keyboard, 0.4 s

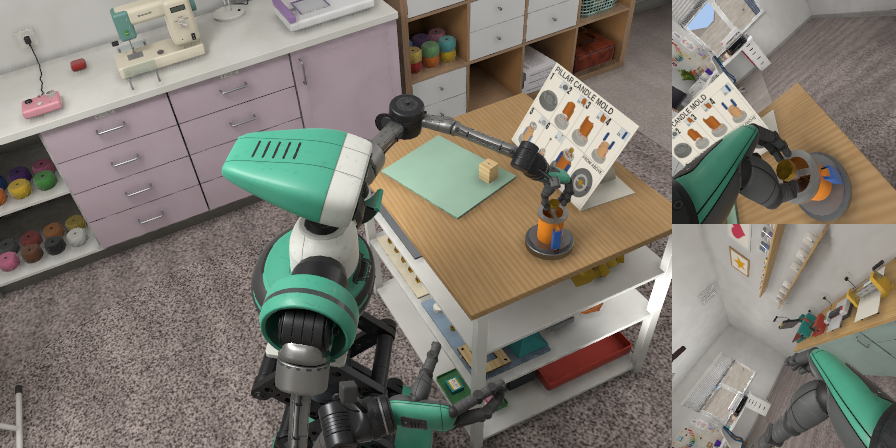R 89 856 573, 67 -9 73, 74 4 -67, 96, tips 15 -12 123, 21 106 124, 4 106 125, -13 107 122, -28 104 102. L 446 1208 1317, -1 100 -1, -92 -1 -40, 34, tips 16 -22 125, 24 -71 126, 6 -71 125, -10 -39 65, -22 -40 58. Base. Camera 1369, -9 67 74, 99 14 0

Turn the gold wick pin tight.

L> d1 w1 q42 x1 ring 0 -1 1 little 1 0 1
